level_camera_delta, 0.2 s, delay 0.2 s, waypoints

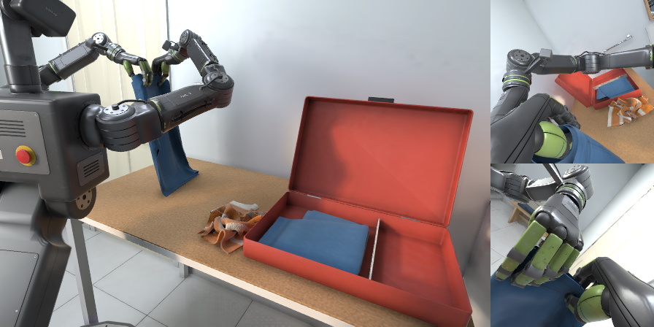R -345 85 1196, -24 96 14, -85 -27 45, 0, tips 17 46 121, 22 62 126, 4 58 125, -12 55 122, -27 57 109. L -378 82 1098, 36 91 -19, -91 38 13, 0, tips 15 -47 121, 22 -59 126, 4 -57 124, -13 -54 122, -28 -55 109. Base. Camera 501, 1 33 95, 100 -4 0

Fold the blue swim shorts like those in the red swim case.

R460440480500491508500t501518491i498482493m501493497r500500500l500499500 L470440480499491494500t504481491i499517493m501508497r500501500l500501500 B500500500
